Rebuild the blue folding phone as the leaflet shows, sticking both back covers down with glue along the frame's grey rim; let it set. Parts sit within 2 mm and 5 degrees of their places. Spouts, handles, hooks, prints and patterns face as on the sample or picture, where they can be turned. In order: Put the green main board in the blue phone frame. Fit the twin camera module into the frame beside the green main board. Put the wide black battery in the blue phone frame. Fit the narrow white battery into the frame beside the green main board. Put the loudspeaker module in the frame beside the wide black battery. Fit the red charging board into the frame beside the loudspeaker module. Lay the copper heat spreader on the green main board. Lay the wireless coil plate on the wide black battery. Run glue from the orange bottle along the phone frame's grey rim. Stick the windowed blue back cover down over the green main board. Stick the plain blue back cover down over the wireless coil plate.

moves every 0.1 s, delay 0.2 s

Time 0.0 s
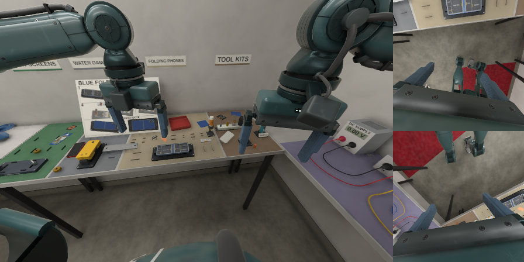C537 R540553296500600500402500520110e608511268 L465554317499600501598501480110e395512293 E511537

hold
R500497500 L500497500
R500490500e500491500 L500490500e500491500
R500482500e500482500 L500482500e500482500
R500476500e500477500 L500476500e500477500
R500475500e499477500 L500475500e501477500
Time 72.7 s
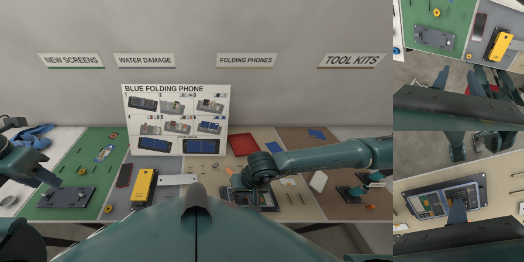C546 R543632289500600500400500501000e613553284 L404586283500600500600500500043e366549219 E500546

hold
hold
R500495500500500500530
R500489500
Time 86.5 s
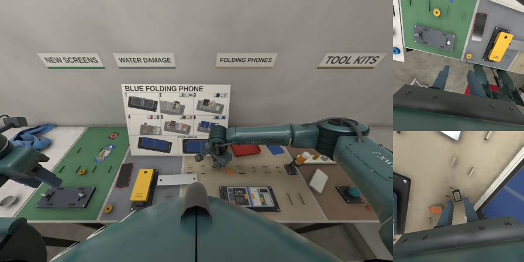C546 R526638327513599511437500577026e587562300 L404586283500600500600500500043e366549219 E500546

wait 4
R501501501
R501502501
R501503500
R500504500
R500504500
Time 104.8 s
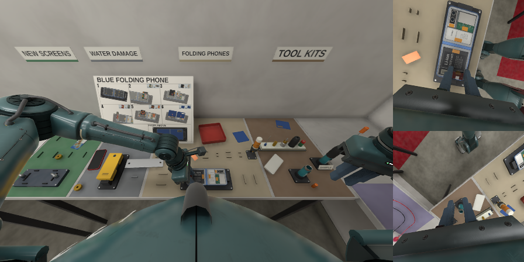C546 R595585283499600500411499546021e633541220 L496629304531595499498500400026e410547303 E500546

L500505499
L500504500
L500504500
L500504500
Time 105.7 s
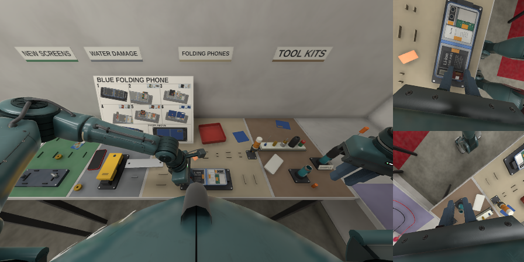C546 R595585283499600500411499546021e633541220 L496631304531595500498500400026e410549303 E500546

hold
L500500500500500500510
L500500500500500499506
hold
L499500499500500500500
hold
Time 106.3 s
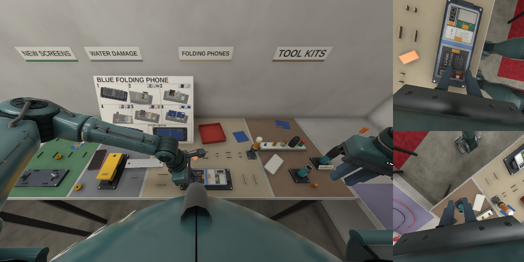C546 R595585283499600500411499546021e633541220 L496631304532595500498500400031e410549302 E500546

L499497499
L499493499
L500487500
L500484500
L500488500
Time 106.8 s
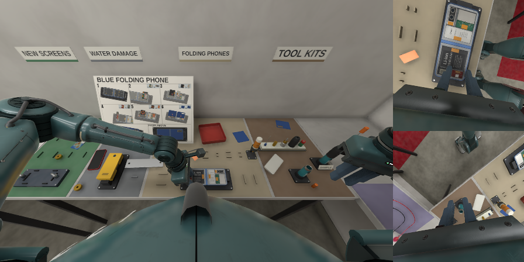C546 R595585283499600500411499546021e633541220 L496630304531595500498500400032e409548302 E500546

hold
hold
hold
R488504505500507501510 L494489499
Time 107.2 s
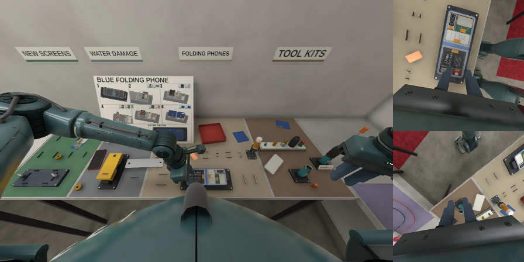C546 R595585283499600500411499546021e633541220 L496625304531595500498500400032e408545302 E500546

R475509511499515501500 L485479498500500501500
R462514517499522502500 L468476497500500503500
R452516522499527504500 L454478495500500504500e464477476
R446517525500531505500 L446478492500500505500
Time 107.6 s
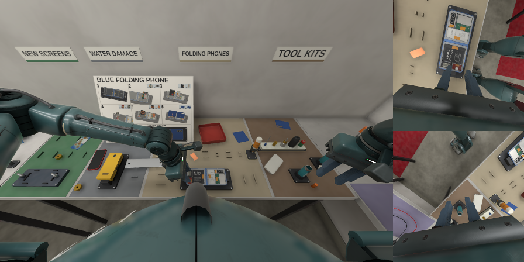C546 R588588287498600499419499558031e634540226 L491619303530595500498500400032e405542301 E500546

R444518527500533505500 L444478491500500506500
R443519527501533505500 L442478490500500506500
R443519527502533505500 L441478491500500506500
R444519527502533504500 L441479491499500506500
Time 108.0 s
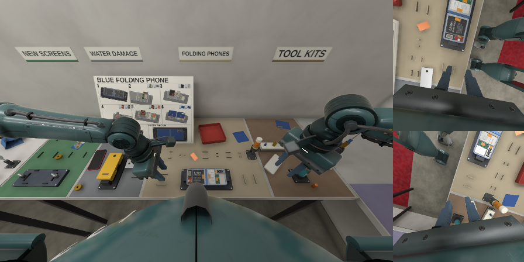C546 R565596298492600501453495588031e632538251 L468610300523597501498501400032e387534287 E500546

R444519527503533504500e465504558 L442479491499500506500
R444519528503533504500e458505555 L442479490500501506500
R445518529504533504500e453509550 L442478488500501507500
R445519529504533503500 L442478485499500507500
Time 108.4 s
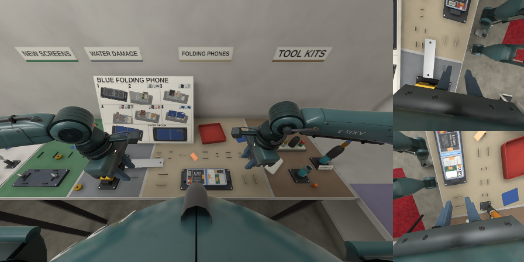C546 R541604309489599509499491600031e620540277 L443600297515599501499501400032e371533263 E500546

R445519529505533502500 L442479484499500506500
R445518529505534502500 L444480483500500506500
R446517528505533502500 L449482483500500506500
R451519527505530502500 L461486483499500505500e503520465
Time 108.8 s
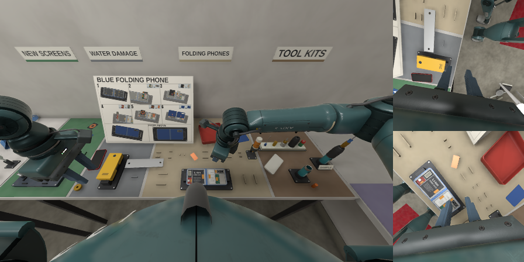C546 R518612322492598519546486588031e598545297 L419591291507600500498501400032e365539237 E500546

R458521525505526501500 L472490484
R474522519504518500500 L485495490500500502500
R490520512502509499500
R499513507 L500499500
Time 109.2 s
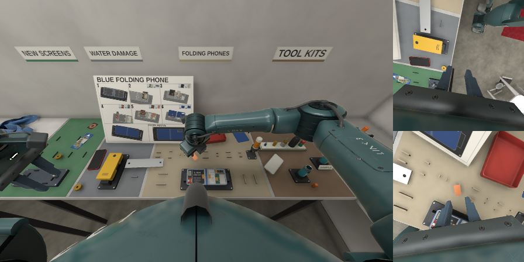C546 R498621332500596527578483561031e573554306 L404585284502600500498500400032e366548221 E500546

hold
hold
hold
hold
hold
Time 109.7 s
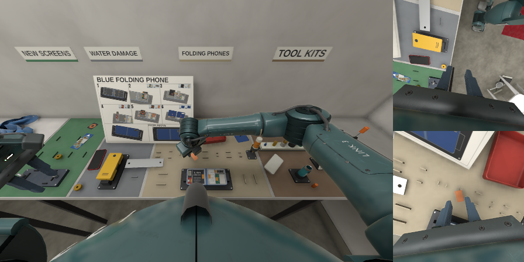C546 R497625334502596528580481557031e567557307 L403585284501600501498501400032e366548220 E500546

R501500501
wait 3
R501511503500500502500
R501522505501500504500
R501524506501500504500
